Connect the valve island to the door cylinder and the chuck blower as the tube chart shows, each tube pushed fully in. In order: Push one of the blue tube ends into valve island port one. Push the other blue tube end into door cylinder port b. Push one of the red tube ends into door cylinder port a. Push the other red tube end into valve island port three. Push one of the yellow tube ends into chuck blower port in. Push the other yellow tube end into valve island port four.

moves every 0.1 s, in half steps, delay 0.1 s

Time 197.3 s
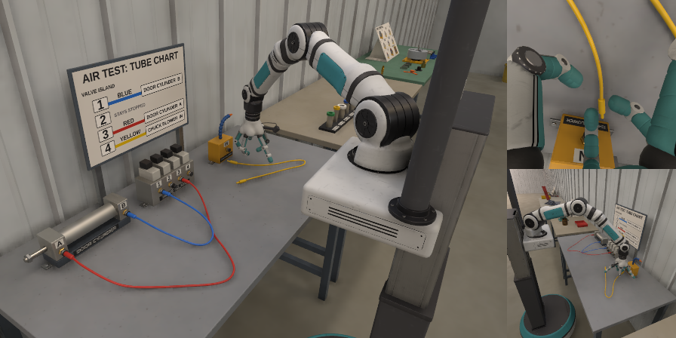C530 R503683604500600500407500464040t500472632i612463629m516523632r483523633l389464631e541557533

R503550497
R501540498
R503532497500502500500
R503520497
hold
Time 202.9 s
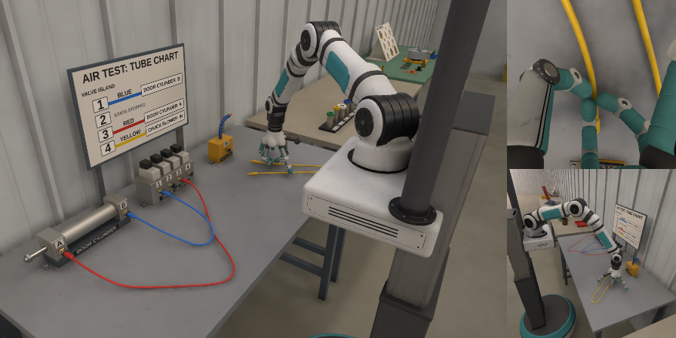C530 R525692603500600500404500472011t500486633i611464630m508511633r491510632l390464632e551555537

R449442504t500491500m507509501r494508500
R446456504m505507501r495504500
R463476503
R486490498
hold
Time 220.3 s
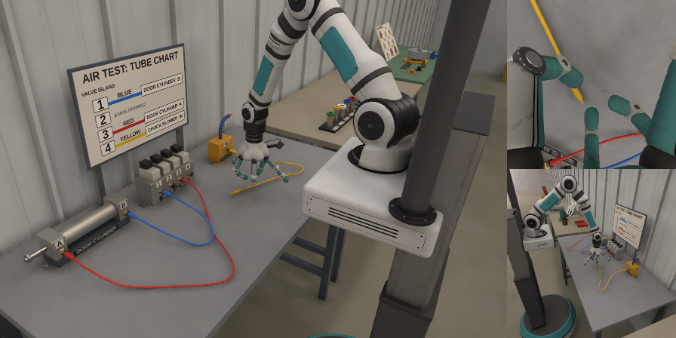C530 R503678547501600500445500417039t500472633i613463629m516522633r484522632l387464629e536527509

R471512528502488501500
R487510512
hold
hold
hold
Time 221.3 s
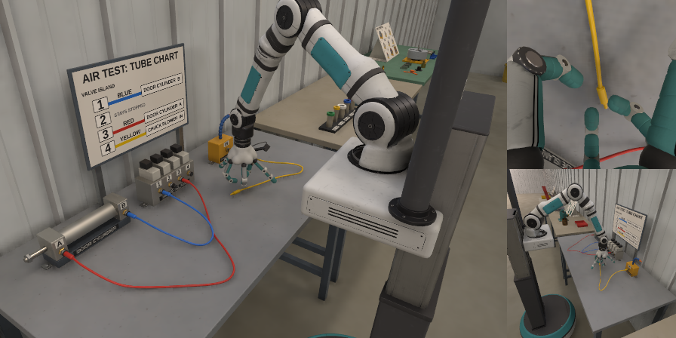C530 R495689555501600500454500411039t500472633i613463629m516522633r484522632l387464629e530539515

R503530500500500503500
R501514498
hold
hold
R503498500
hold
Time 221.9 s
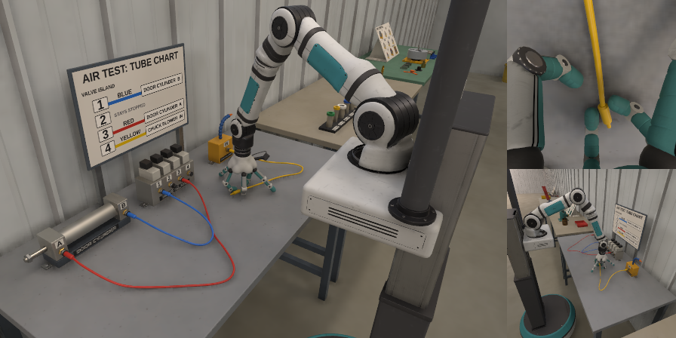C530 R495696555500600500454500411039t500472633i613463629m516522633r484522632l387464629e528544518

hold
R503502500
R503504500t500503500m499498500r501499500
Rt500506500m497496500r503496500
hold
Rt500504500m497496500r503496500
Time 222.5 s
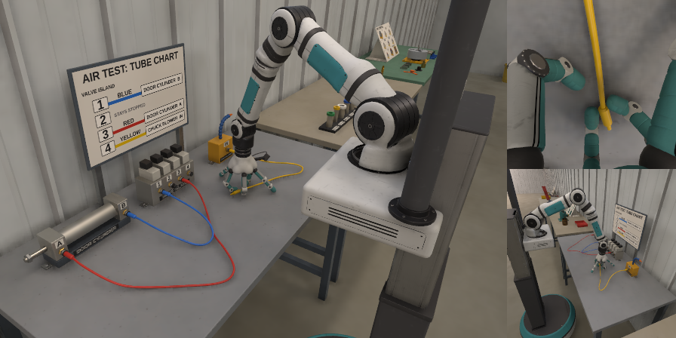C530 R495697555500600500454500411033t500477633i613463629m515520633r486520632l387464629e528545518

Rt500504500m497496500r503496500
Rt500504500m497496500r503496500
Rt500504500m497496500r503496500
Rt500504500m497496500r503496500
Rt500504500m496496500r503496500
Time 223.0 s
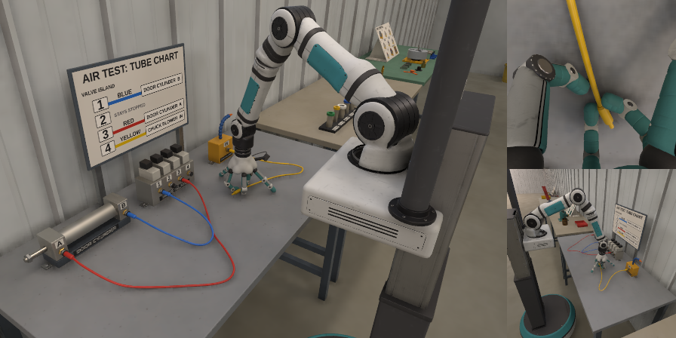C530 R495697555500600500454500411021t500483632i613463629m512515633r488515633l387464629e528545518

Rt500505500m496496500r504496500
Rt500505500m495496499r504496499
Rt500505500m495496499r505496499
Rt500505500m495496499r505496499
Rt500506500m497500499r506496499
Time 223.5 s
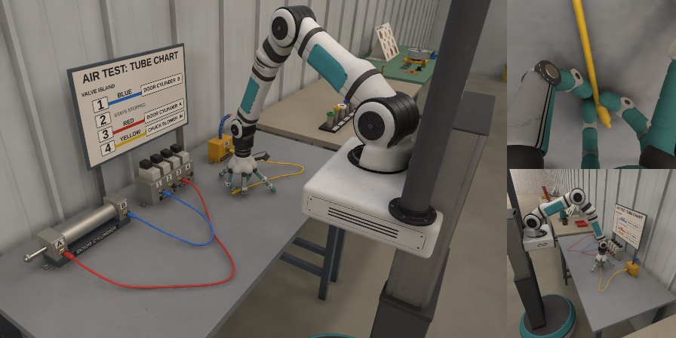C530 R495696555500600500454500411012t500489633i613463629m511511634r489511634l387464629e528545518

Rt500506499r506496499
Rt500506499r507496499
Rt500506499r506496499
Rt500500499m497499499r506496501
Rr506496501
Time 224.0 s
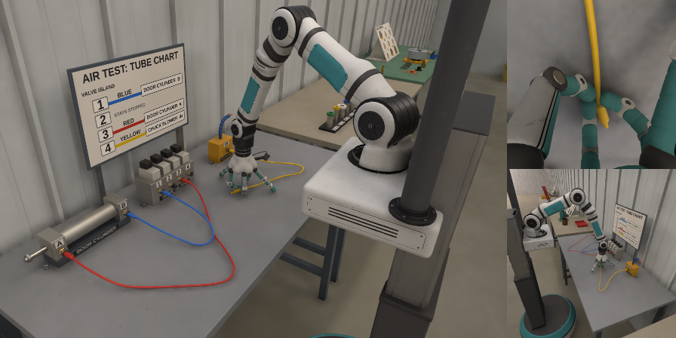C530 R495696555500600500454500411004t500496634i613463629m511513634r493506634l387464629e528545518

Rr507495500
Rr506496499
Rt500505496i499501501m494497496r505498496l501500501
Rt500513489i495502505m490491491r509493490l505501505
Rt500519482i494502505m487486485r512487483l506502505
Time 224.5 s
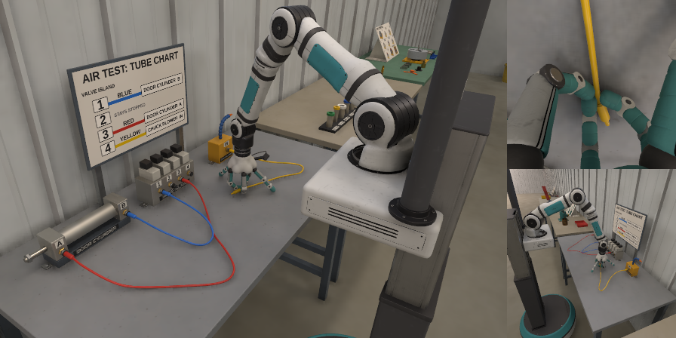C530 R495696555500600500454500411003t500493633i612464630m512512634r495502634l387464629e528544518

Rt500519481i494502505m486485484r513486483l506502505
R504498498i494502505l506502505
R503490500i494502505m488486485l506502505
R503476500t500517484i494502505m489487487r513487485l506502505
R501464498t500514488i494502505m491490490r512490489l506502504
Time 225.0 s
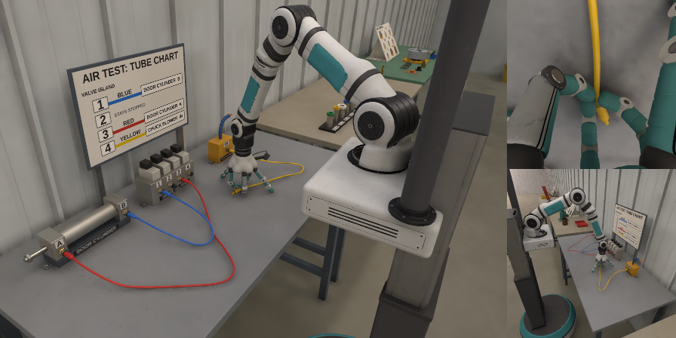C530 R495695555500600500454500411002t500495632i604466637m510511633r494502633l396466637e528544518

R501454498t500510491i494502504m493493493r509493492l506502504
R500450500t500509492i497501502m493494493r509494493l505502503
R503466500l505502503
Rl504501502
Rl504501502
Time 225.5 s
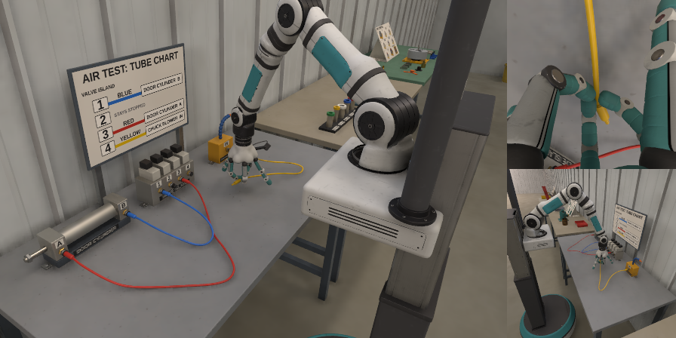C530 R495686555500600500454500411002t500494633i596469643m511511633r494503634l404469642e531537514

Rl503501502
Rl503501502
R501498498l502501501
R498498496500502500500l501500500
R493494484500516500500
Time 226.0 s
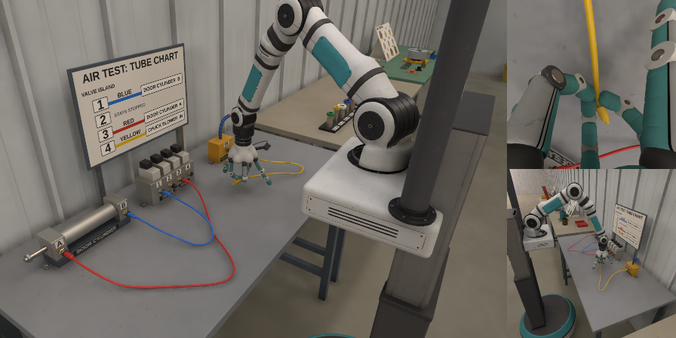C530 R495686555500600500454500411002t500494633i596469643m511511633r494503634l409471645e531537514

R489490470500534500500l501500500
R489488454500552500500l502501501
R493490447500562500500t500511490i504499497m491492492r510492491
R493492447500566500500t500513488m490490490r511490489
R488494453500568500500t500515486m489489488r512489487
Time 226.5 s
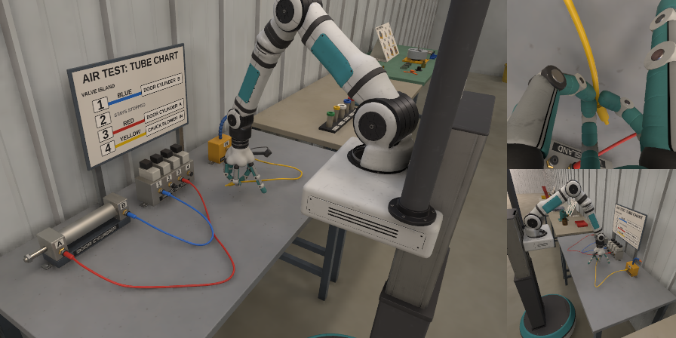C530 R492684545500600500422500438002t500494633i596469643m511511633r494503634l411471645e529533509

R473496477500570500500t500516484m488488487r513488486
R457498501498570499500t500518482m488486485r514486484
R450500518498566499500t500519481m487486485r514486483
R451500527500560500500
R458498525500546503500
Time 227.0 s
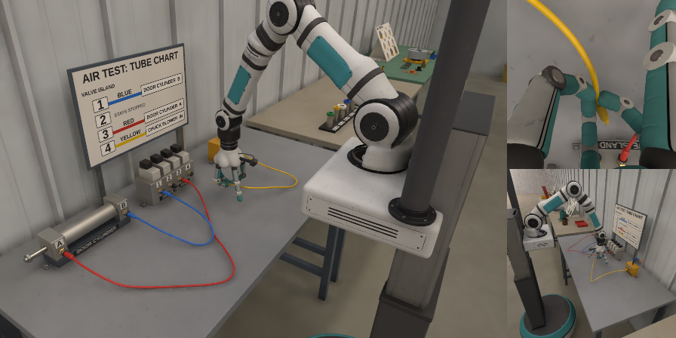C530 R483684542501600500400501495002t500495633i595469643m510511633r494503634l411471645e525535506

R469498521499528502500
R484498513500512500500t500517483i504498497m488487486r514487485l501500500
Rt500514487i503499498m490490490r512489489l502501501
R501498498502500501500t500510491i502499499m492493493r509492492l503501501
Rt500509492i503499498m493494493r509493493
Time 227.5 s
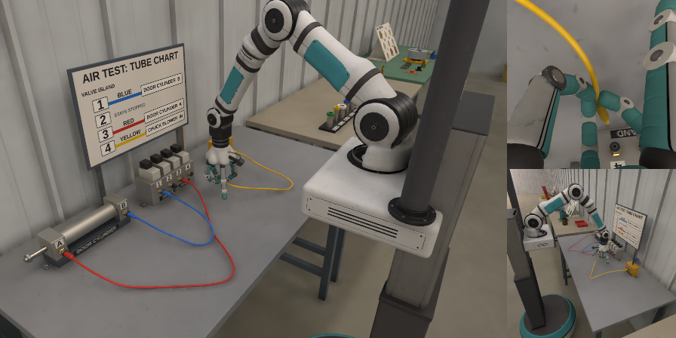C530 R476684546501600500401501514002t500495633i595469643m510511633r494503634l412472646e522539507

Rl500499500
R503498500i503499498m492493493l498499499
Ri501500499
hold
hold
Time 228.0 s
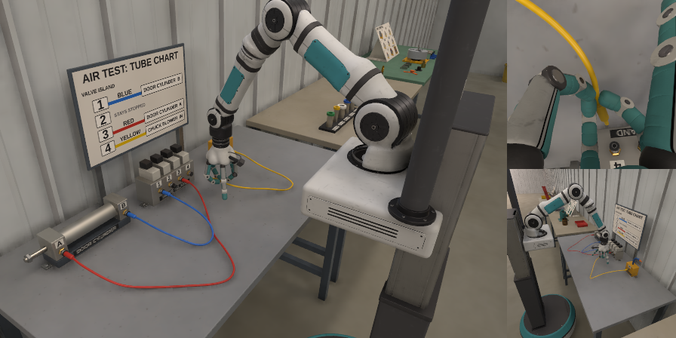C530 R476684546500600500401500514002t500494633i598468641m511511634r494503634l412471646e522538507

Ri497501501
Ri496501502l499500500
Ri496501502
Ri495501502
hold
R497500500500502503500i496501502
R479510506502508513500
R461520512505512525500
R456522515507514529500
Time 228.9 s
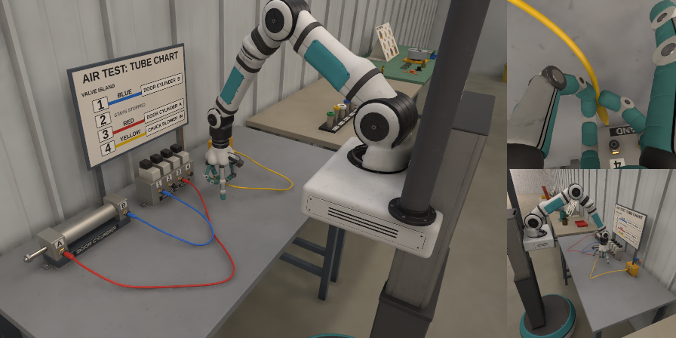C530 R474684546497600501401496516002t500494633i590471645m511511634r494503634l411471645e522539507

R460518516508512528500t500512490m491492492r510491491
R469510515506510521500t500513488m490490490r511490489
R478504513504508514500t500515485m489489488r512488487
R489500507502504510500t500514487m490489489r512489488l501500500
Rt500510490i498501501m492493492r510492492l502501501
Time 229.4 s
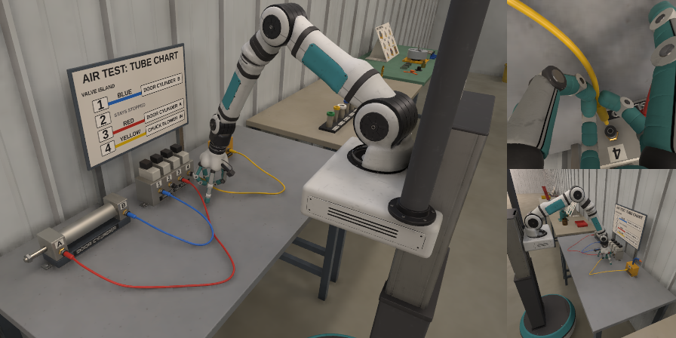C530 R463689550476597507407475525002t500495633i589471645m511511633r494503634l411471645e521543510

Rt500510492i499501500m492493493r509493493l501500500
hold
hold
Rt500510491i501499500l499500499
R499496502
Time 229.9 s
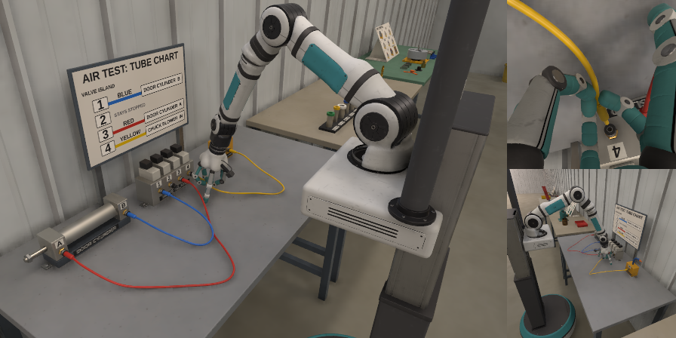C530 R463689550475596507407474525002t500495634i588472646m511511634r494503635l412471646e521543510

R493490505501498498500
R491488508
R492494506
R495500506
R496502505
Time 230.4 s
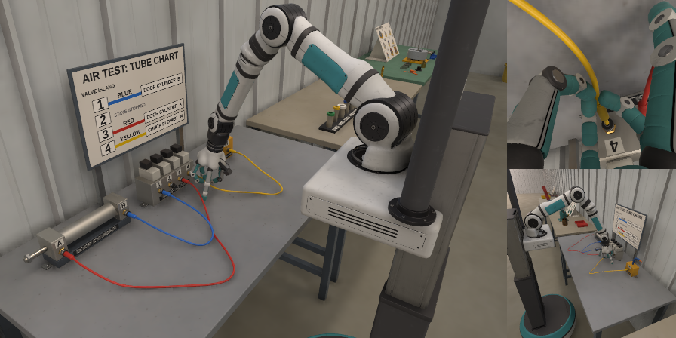C530 R461688552476597508406474524002t500495634i589471646m511511634r494503635l412471645e521543509

R496502505
R496500505
R496498505
R497496503500500503500
R497492503503498505500
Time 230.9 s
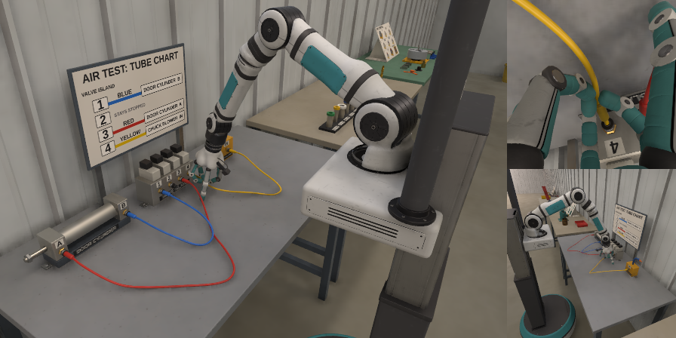C530 R459688553475597508407474524002t500495634i589471646m511511634r494503635l412471645e520544510

R497490503505500510500
R496488502507500511500
R495488503508500512500t500512489m491491491r510491491
R496490505507500511500t500514487i501500499m490490489r512489489
Rt500515485m489489488r513488487
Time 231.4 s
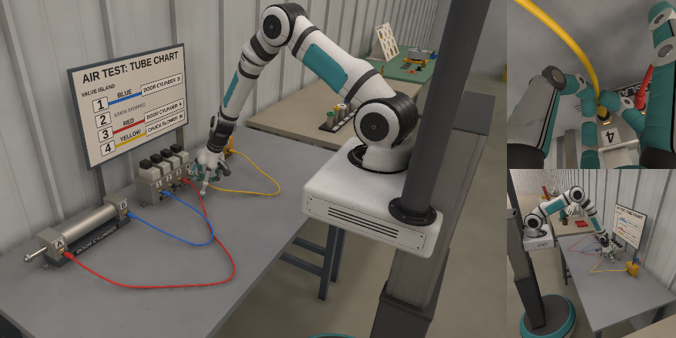C530 R458686553467594512409465522002t500494634i589471646m511511634r494502635l411471645e521542509

Rt500517483m488488486r514487485
Rt500519481m487486484r515485483
Rt500519480r515485482
R497496503m487486484
R493496505i500501500
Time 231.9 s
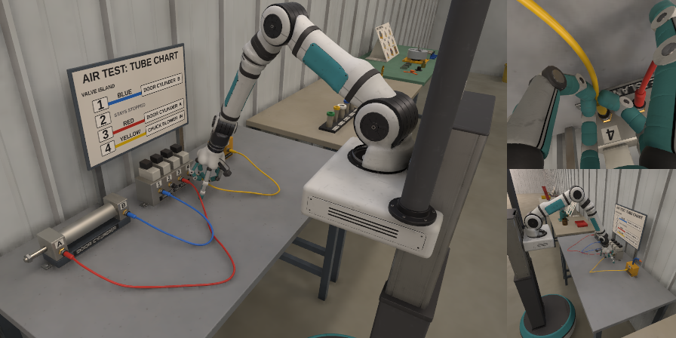C530 R458686554466593513409464522001t500494634i589470645m510510633r494502634l411471645e522542510

R488496508
R488496508
R488496508
R487496510r516486483
R485494511
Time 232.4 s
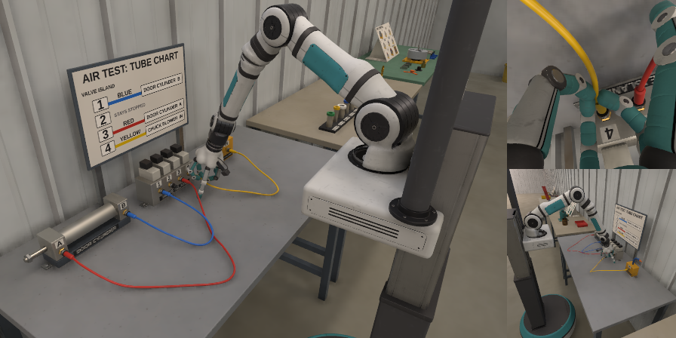C530 R457686555466593512409464522001t500494633i589471645m510509633r493501634l411471645e521543510

R485492511
R489496509
R491496508
hold
hold
R502498501
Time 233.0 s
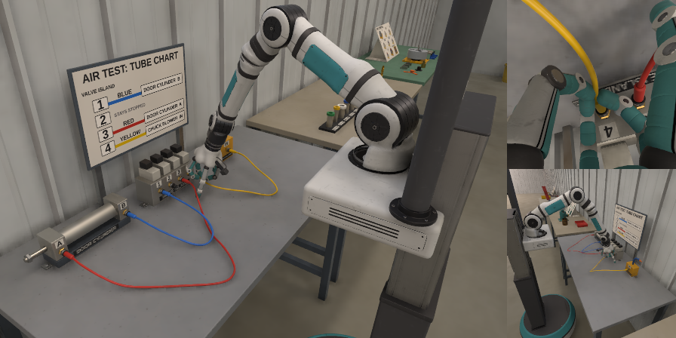C530 R456686555466593512409464522002t500494633i590471645m511508633r493500634l411471645e521544510

R510498495
R508500496
R502498501r514486484l499500500
Rt500513486i506498497m489491489r510491488l493498497
Rt500501494i516495491m494498495r502502495l483494490
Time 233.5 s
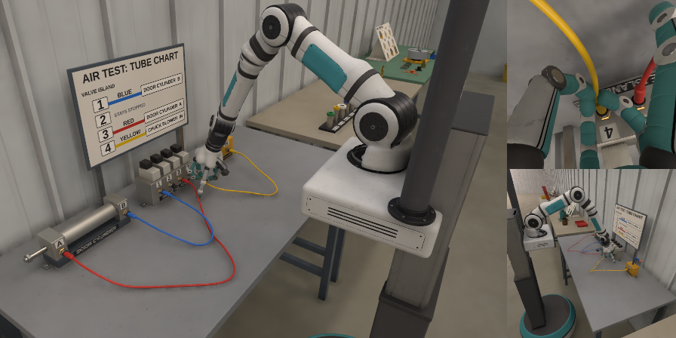C530 R456686555466593513409464522001t500494633i589471645m510509633r493501634l411471645e521543510

Rt500492499i519494488m498503499r497510499l483494489
Rt500490500i517495488m498504500r496511500l485495489
Rt500490502i514495488m497505500r497511501l491497492
R501498498t500493502i511496489m496505500r498510502l494498495
Rt500498501i508497491r500508502
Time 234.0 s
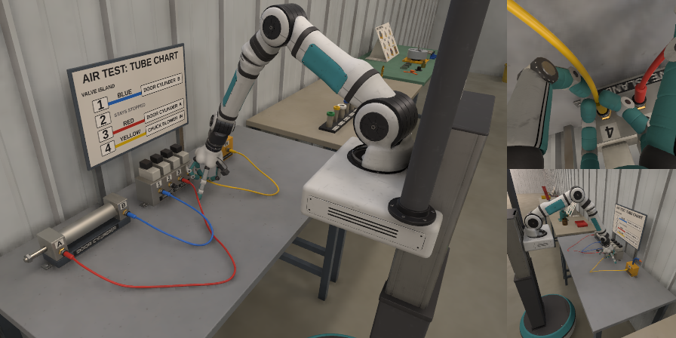C530 R456686555466593513409464522014t500485632i610464632m511511633r489509631l391464632e521543510

R501498498t500499500m498505500r500509502
R504494498t500499500i504499497m499506500r500509502
R507486495i504499496r501509501
R512472492t500496500i504500497m501508500r500509500
R515460489t500498499m500505499r501505499
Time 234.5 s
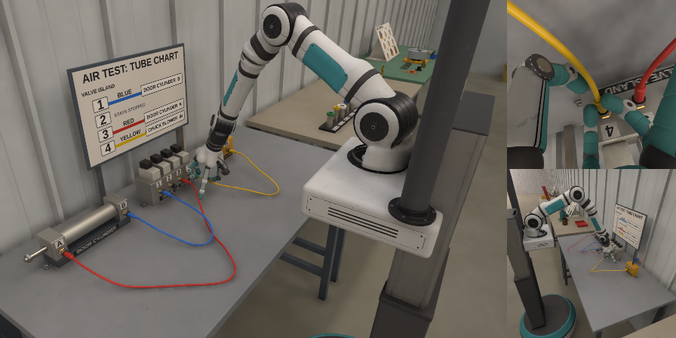C530 R457685555466593513409464522025t500481633i615462626m511516633r486519633l387463629e522542509

R516454490t500495500i501501500m504502500r498500500
R515456492t500493500i497501503m505502500r496499500
R511472496i496501504
Ri496501504m503502500
R504500498i498500502
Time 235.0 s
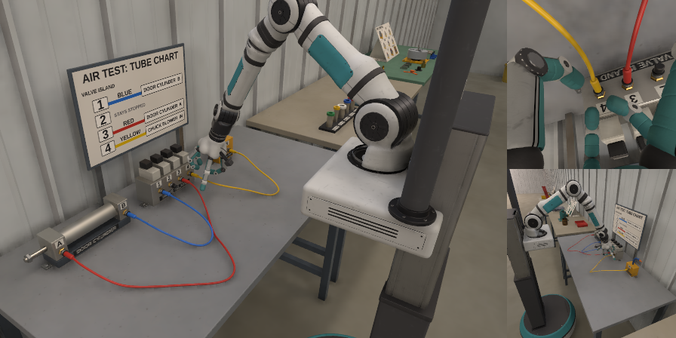C530 R460675553466593513410463522038t500473633i615463627m515522632r484522633l387463629e526533506

hold
R505496497t500499500m501501500r500501500
R522484487t500495501m503504501r498504501
R542472475t500492505m505506505r495506505
R563456459t500493506m505507507r495507507
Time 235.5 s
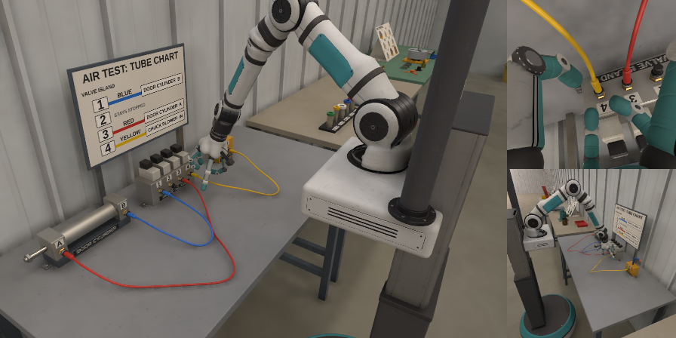C530 R462674552466593513409464522043t500471633i613463629m517524633r483524633l387463629e527532505

R580448450t500496504r496505505
R586446445t500498502
R585452446t500498501
R567462458t500499500
R549474470t500500499
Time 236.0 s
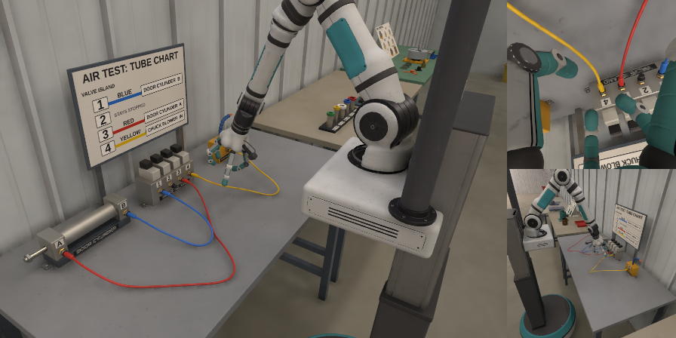C530 R481661539465593513410463522059t500463639i613463629m522531640r478531639l387463629e541515496

R526488485t500500499
Rt500499501
hold
R501500498
hold
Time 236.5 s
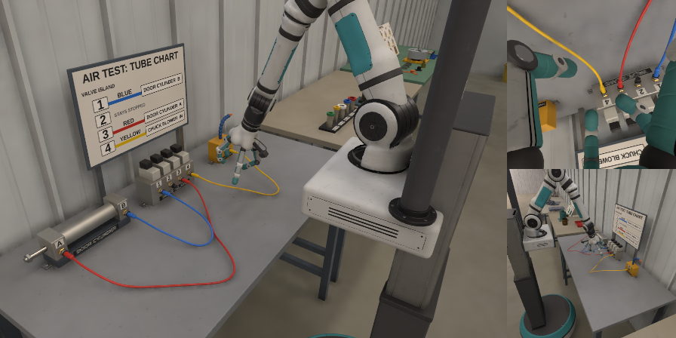C530 R488658536466593513409464522060t500462639i613463629m522531640r478531639l387463629e546511492

R504498498
hold
hold
hold
hold
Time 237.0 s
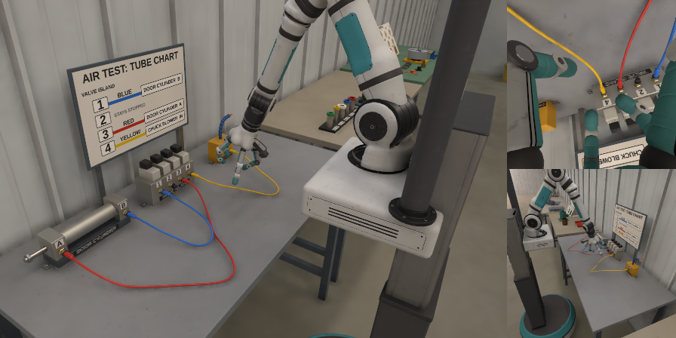C530 R488658535466593513409464522060t500462640i613463629m522531640r478531639l387463629e546511492

hold
hold
hold
hold
hold
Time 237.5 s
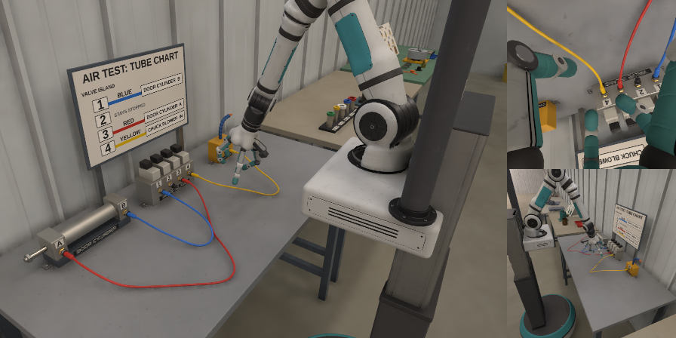C530 R488658535466593513409464522060t500462640i613463629m522531640r478531639l387463629e546511492

done
